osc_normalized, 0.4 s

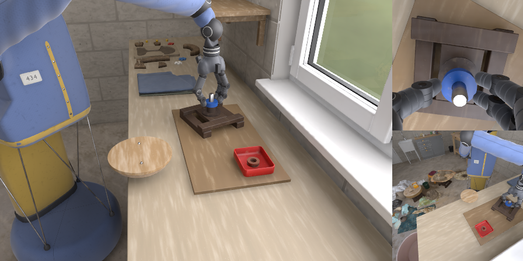R 686 326 873, 1 0 -100, 42 91 1, 45, tips 0 -34 177, 15 34 179, -15 33 178. Base. Camera 1194 -609 1362, -45 73 -51, 85 52 -1

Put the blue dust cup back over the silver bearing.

[-0.004, -0.021, 0.243, 0.048, 0.016, -0.013, 0.06, 0.000, -0.107, 0.002, 0.000, 0.099, 0.002, 0.000, 0.099, 0.002, 0.000, 0.000, 0.000]
